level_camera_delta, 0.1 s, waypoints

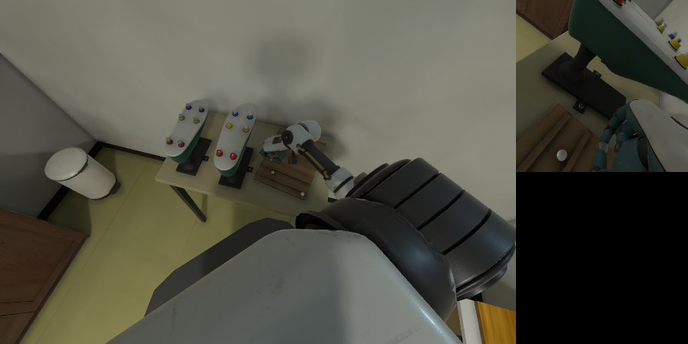R 54 728 458, 0 100 1, -95 0 32, 2, tips 18 34 106, 18 59 108, 7 43 64, -9 41 57, -21 41 52. Base. Head -33 61. Camera 785, 0 88 48, 100 0 0

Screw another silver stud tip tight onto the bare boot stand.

R490450510500497500498t501504498i501495497m500501499r500500500l500500500 B500500500 E501500
